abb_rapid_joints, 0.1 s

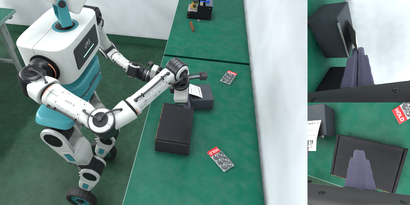R joints 81 21 -65 77 79 -89 47, 578 -45 204, 17 29 -94, 11 -95 -28, 0. L joints -2 28 -35 121 -43 -45 157, 528 157 115, 99 -7 -16, 16 4 99, 0. Torso joints 369. Base. Camera 628 -815 1004, -17 67 -72, 97 24 0
T_ROB_R: MoveAbsJ [81.1,20.8,-65.3,77.0,79.0,-89.2,47.4], vmax, fine, tool0;
T_ROB_R: g_MoveTo 0.0;
T_ROB_L: MoveAbsJ [-2.4,27.9,-35.4,121.5,-43.1,-44.9,156.6], vmax, fine, tool0;
T_ROB_L: g_MoveTo 0.1;
Set_torso [368.8];
Set_base [0.0,0.0,0.0];

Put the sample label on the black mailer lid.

T_ROB_R: MoveAbsJ [81.1,20.8,-65.3,76.9,79.0,-89.2,47.3], vmax, fine, tool0;
T_ROB_L: MoveAbsJ [-2.3,23.2,-36.4,125.3,-40.6,-47.7,148.3], vmax, fine, tool0;
